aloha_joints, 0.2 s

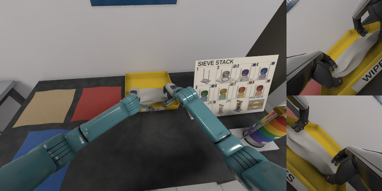R joints 37 15 -32 82 8 -51 25, 630 -139 813, 26 5 -96, 95 16 27, 41, tips 15 19 124, 21 74 125, 4 75 125. L joints 45 9 -57 82 -10 -67 63, 596 40 813, 27 1 -96, -96 -3 -27, 34, tips 15 -22 124, 21 -71 125, 4 -71 125. Torso joints 298. Base. Head 0 48. Camera 150 0 1352, 67 0 -74, 0 -100 0
[0.785, 0.159, -1.001, 1.423, -0.170, -1.175, 1.092, 0.35, 0.015, -0.022, 0.124, 0.021, -0.071, 0.125, 0.004, -0.071, 0.125, 0.639, 0.258, -0.562, 1.431, 0.132, -0.883, 0.430, 0.42, 0.015, 0.019, 0.124, 0.021, 0.074, 0.125, 0.004, 0.075, 0.125, 0.298, 0.000, 0.000, 0.000, 0.001, 0.839]

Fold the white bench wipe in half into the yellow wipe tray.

[0.795, 0.158, -0.988, 1.455, -0.118, -1.230, 1.055, 0.35, 0.015, -0.023, 0.124, 0.021, -0.071, 0.125, 0.004, -0.071, 0.125, 0.644, 0.269, -0.562, 1.474, 0.157, -0.959, 0.423, 0.42, 0.015, 0.018, 0.124, 0.021, 0.074, 0.125, 0.004, 0.075, 0.125, 0.299, 0.000, 0.000, 0.000, 0.000, 0.839]
